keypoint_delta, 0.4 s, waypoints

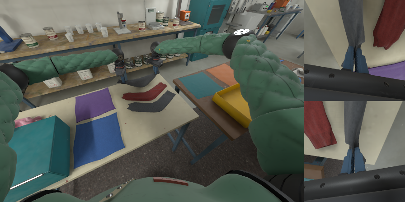R 33 536 820, 0 100 0, -77 0 64, 4. L -229 536 699, 1 100 0, -5 0 -100, 6. Base. Head -5 48. Camera 623, 0 75 66, 100 0 0

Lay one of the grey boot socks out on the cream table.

R527446445497499502504499497 L526445446500500504499500495 B500500500
